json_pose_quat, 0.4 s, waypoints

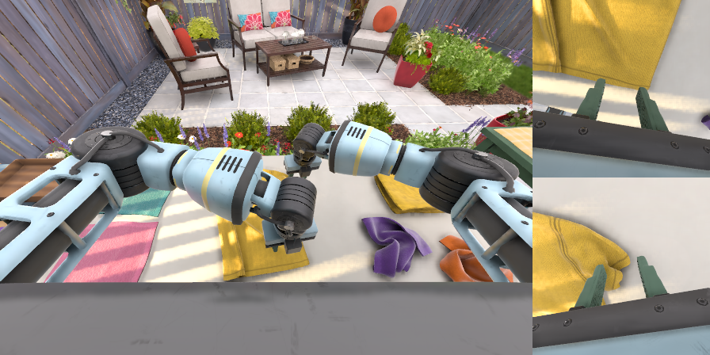R 587 -118 832, 18 0 -98, 20 -98 3, 45. L 318 -50 883, 0 -1 -100, 18 -98 1, 45. Base. Head 0 52. Camera 161 0 1362, 62 0 -78, 0 -100 0
{"right": {"position": [0.587, -0.118, 0.832], "rotation": [0.007, 0.991, 0.099, 0.088], "gripper": 0.045}, "left": {"position": [0.318, -0.050, 0.883], "rotation": [0.004, 0.996, 0.092, -0.003], "gripper": 0.045}, "base": [0.000, 0.000, 0.000], "head": [-0.001, 0.899]}

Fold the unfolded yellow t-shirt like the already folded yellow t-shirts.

{"right": {"position": [0.592, -0.116, 0.826], "rotation": [0.007, 0.991, 0.099, 0.089]}, "left": {"position": [0.303, -0.106, 0.839], "rotation": [0.002, 0.996, 0.093, 0.002]}, "head": [0.001, 0.898]}
